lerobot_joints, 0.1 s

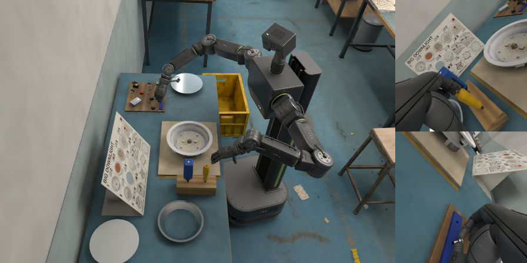R joints 76 62 -99 75 129 -38 -78, 572 -344 9, 20 -2 -98, 46 88 7, 1, tips 14 28 90, 16 46 92, 5 37 60, -8 35 53, -18 33 47. L joints 130 94 -115 126 91 -66 9, 418 332 224, 0 0 -100, -91 42 0, 81, tips 13 10 103, 18 -89 104, 3 -90 105, -11 -90 102, -24 -88 86. Torso joints 690. Base. Camera 847 1167 1410, -22 -64 -74, -96 28 5
{"right_j1.pos": 75.6, "right_j2.pos": 61.9, "right_j3.pos": -99.0, "right_j4.pos": 75.0, "right_j5.pos": 128.8, "right_j6.pos": -37.6, "right_j7.pos": -77.8, "right_grip.pos": 1, "right_thumb_x.pos": 14.4, "right_thumb_y.pos": 27.8, "right_thumb_z.pos": 90.4, "right_index_x.pos": 15.6, "right_index_y.pos": 46.2, "right_index_z.pos": 91.5, "right_middle_x.pos": 5.3, "right_middle_y.pos": 36.9, "right_middle_z.pos": 59.6, "right_ring_x.pos": -8.5, "right_ring_y.pos": 34.5, "right_ring_z.pos": 52.8, "right_little_x.pos": -17.7, "right_little_y.pos": 32.9, "right_little_z.pos": 47.5, "left_j1.pos": 129.7, "left_j2.pos": 93.7, "left_j3.pos": -115.2, "left_j4.pos": 126.4, "left_j5.pos": 91.0, "left_j6.pos": -66.5, "left_j7.pos": 9.4, "left_grip.pos": 100, "left_thumb_x.pos": 12.6, "left_thumb_y.pos": 10.4, "left_thumb_z.pos": 103.3, "left_index_x.pos": 17.7, "left_index_y.pos": -89.1, "left_index_z.pos": 104.2, "left_middle_x.pos": 3.3, "left_middle_y.pos": -89.6, "left_middle_z.pos": 105.2, "left_ring_x.pos": -10.5, "left_ring_y.pos": -90.1, "left_ring_z.pos": 102.1, "left_little_x.pos": -23.7, "left_little_y.pos": -87.9, "left_little_z.pos": 85.7, "t1.pos": 690.1, "forward.pos": 0.0, "left.pos": 0.0, "turn_left.pos": 0.0}

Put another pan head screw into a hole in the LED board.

{"right_j1.pos": 76.0, "right_j2.pos": 62.1, "right_j3.pos": -99.0, "right_j4.pos": 75.3, "right_j5.pos": 128.5, "right_j6.pos": -37.9, "right_j7.pos": -77.3, "right_grip.pos": 0, "right_thumb_x.pos": 14.6, "right_thumb_y.pos": 30.2, "right_thumb_z.pos": 89.4, "right_index_x.pos": 15.5, "right_index_y.pos": 44.1, "right_index_z.pos": 90.4, "right_middle_x.pos": 5.2, "right_middle_y.pos": 36.8, "right_middle_z.pos": 60.3, "right_ring_x.pos": -8.6, "right_ring_y.pos": 34.7, "right_ring_z.pos": 52.8, "right_little_x.pos": -18.1, "right_little_y.pos": 32.8, "right_little_z.pos": 48.1, "left_j1.pos": 129.7, "left_j2.pos": 93.7, "left_j3.pos": -115.2, "left_j4.pos": 126.4, "left_j5.pos": 91.0, "left_j6.pos": -66.5, "left_j7.pos": 9.4, "left_grip.pos": 100, "left_thumb_x.pos": 12.6, "left_thumb_y.pos": 10.4, "left_thumb_z.pos": 103.3, "left_index_x.pos": 17.7, "left_index_y.pos": -89.1, "left_index_z.pos": 104.2, "left_middle_x.pos": 3.3, "left_middle_y.pos": -89.6, "left_middle_z.pos": 105.2, "left_ring_x.pos": -10.5, "left_ring_y.pos": -90.1, "left_ring_z.pos": 102.1, "left_little_x.pos": -23.7, "left_little_y.pos": -87.9, "left_little_z.pos": 85.7, "t1.pos": 690.1, "forward.pos": -0.1, "left.pos": 0.0, "turn_left.pos": 0.0}
